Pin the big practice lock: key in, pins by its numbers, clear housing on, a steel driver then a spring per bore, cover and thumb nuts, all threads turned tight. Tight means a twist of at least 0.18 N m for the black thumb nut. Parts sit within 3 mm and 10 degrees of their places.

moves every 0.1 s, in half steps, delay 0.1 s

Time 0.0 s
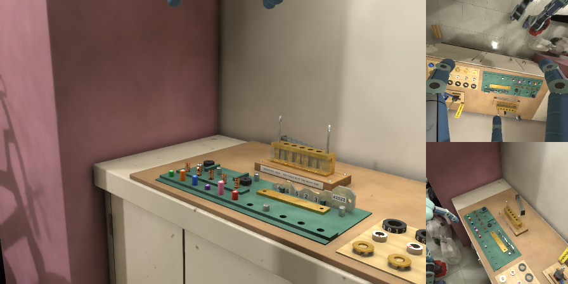C515 R511487397501600500456500590142t500418647i571541647m429541647e429398383

hold
B504499503
B514497512
B528495525
B541492537
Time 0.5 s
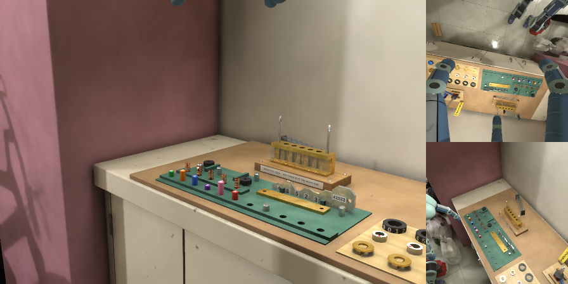C515 R515487402501600501453500588142t500418647i571541647m429541647e435398385

B550491545
B557490550
B561489554
B560490554
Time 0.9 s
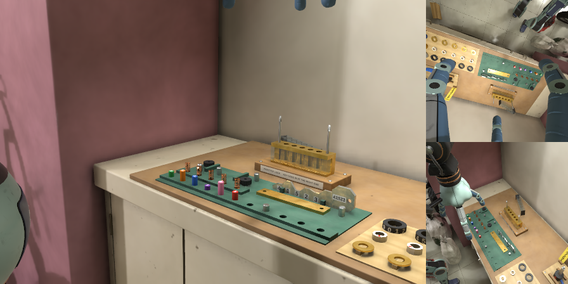C515 R533487426501600501441500580142t500418647i571541647m429541647e456398397

B556491550
B548492543
B538493534
B525495523
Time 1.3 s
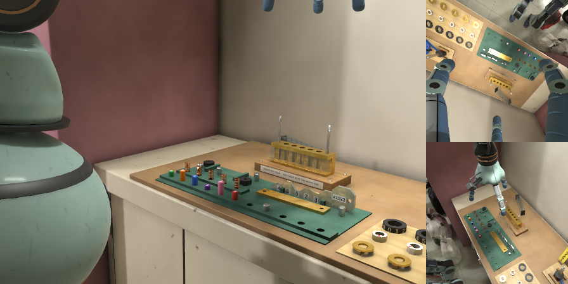C515 R547487451500600500430500572142t500418647i571541647m429541647e474398411

B511497511
hold
hold
hold
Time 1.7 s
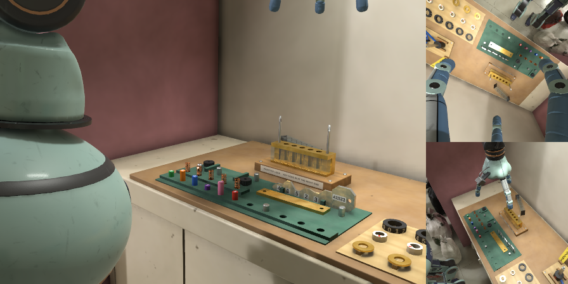C515 R548487453501600501429500570142t500418647i571541647m429541647e476398413

hold
hold
hold
hold
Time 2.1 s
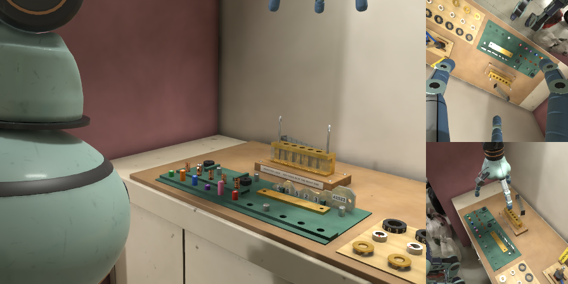C515 R548487453501600501429500570142t500418647i571541647m429541647e476398413

R502506500t500509500i492495500m508495500
R502512498t500512500i490494500m510494500
R504518496t500511500i491495500m509495500
R504522496t500508499i491495499m509495499
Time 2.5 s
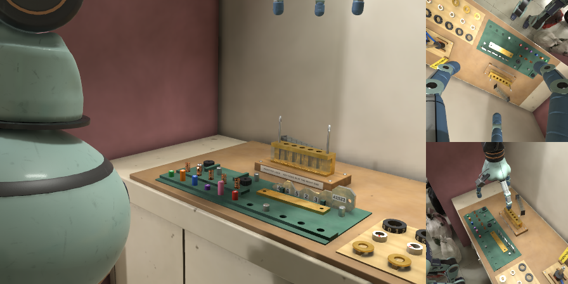C515 R548489453501600501429500570128t500428647i562536647m438536647e476398413

R506526496500504500500t500506500i491495500m509495500
R506530496500506502500t500505500i491495500m509495500
R506536496500508502500t500506500i490494500m510494500
R508538494502510502500t500507500i490494500m510494500
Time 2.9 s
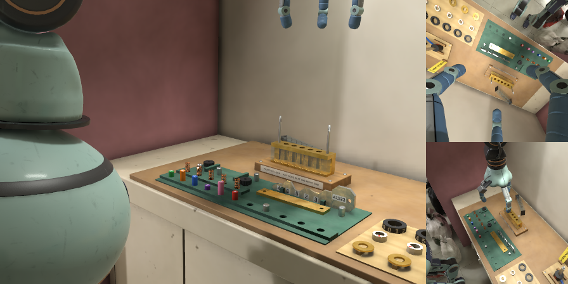C515 R550496452499600501432499573104t500437647i550529647m450529647e480400415

R510540494502512502500t500508500i490494500m510494500
R510538494502512502500t500508500i490494500m510494500
R508540494500510504500t500508500i490494500m510494500
R508540494500510504500t500508500i489494500m511494500
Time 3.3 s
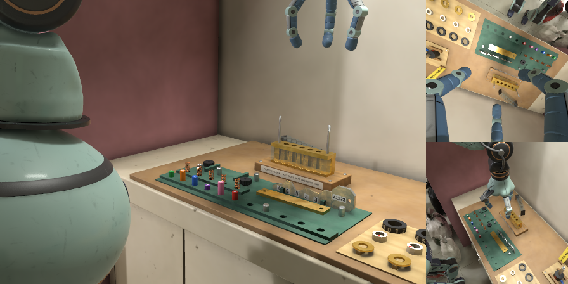C515 R552505451497600502438497579078t500447647i538522647m462522647e485402416

R508540494502512502500t500508500i489494500m511494500
R508538492502512502500t500511500i489494500m511494500
R508538492500510502500t500512500i490495500m510495500
R508538494500510502500t500512500i495497500m505497500
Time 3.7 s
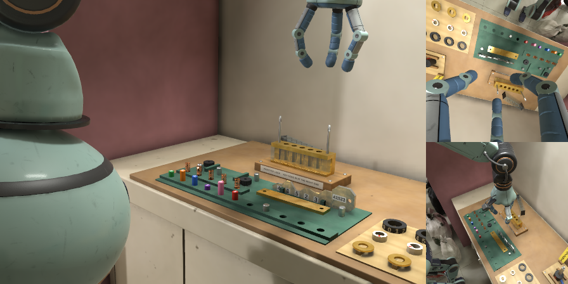C515 R554513450495600503445495583051t500459647i526515647m474515647e490405417

R508540494502510502500t500512500i497498500m503498500
R508540494502512502500t500503499i498498499m502498499
R508538494502512502500t500508497i488493495m512493495
R508538494502510502500t500505500i499500500m501500500
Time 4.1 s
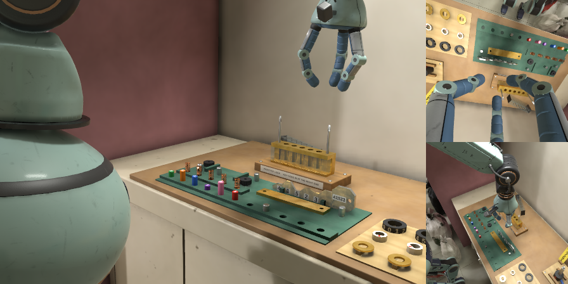C515 R555521449494600504452493587040t500468646i522513646m478513646e493408418

R510540494502510502500t500503501
R508540494502512502500t500502501i505503502m495503502
R508540494502512502500
R508538494502510502500t500501500
